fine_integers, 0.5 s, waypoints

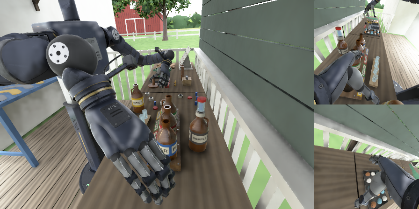R 631 -440 347, 0 0 -100, 95 -30 0, 96, tips 15 -26 115, 21 120 115, 4 120 116, -13 121 113, -28 116 93. L 378 200 264, -51 -44 -73, -65 76 0, 96, tips 15 30 113, 21 -123 113, 4 -123 114, -12 -124 111, -29 -119 91. Base. Camera 753 -597 583, -37 80 -48, 92 39 -6
63083,-44030,34694,-25323,-18561,-57,9600,1473,-2594,11500,2117,12012,11501,388,12016,11648,-1262,12098,11293,-2805,11602,9331,37792,19975,26423,8425,-22715,3304,9600,1530,2992,11324,2076,-12311,11290,424,-12334,11449,-1246,-12379,11080,-2863,-11860,9082,0,0,0

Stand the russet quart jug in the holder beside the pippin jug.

63063,-44038,34713,-25335,-18565,-56,9600,1468,-2610,11490,2112,12015,11497,393,12018,11643,-1257,12115,11285,-2826,11738,9252,24251,25801,23597,5495,-23337,2188,9600,1532,3007,11315,2071,-12313,11286,448,-12368,11435,-1242,-12380,11076,-2896,-11987,8937,-4,0,4
